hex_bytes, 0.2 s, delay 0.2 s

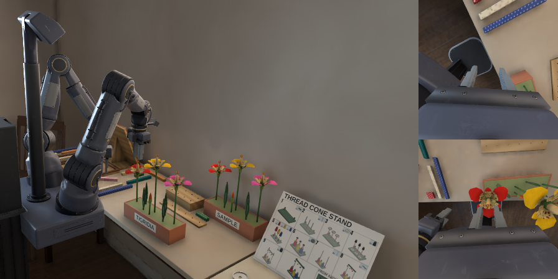R -272 624 1641, -3 100 2, 73 3 -68, 24. L -464 743 1720, -1 100 0, 97 1 24, 50. Base. Camera 925, 2 30 95, 100 -8 0

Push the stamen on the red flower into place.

7FB801849800800800C728008008008008008008B5800800800
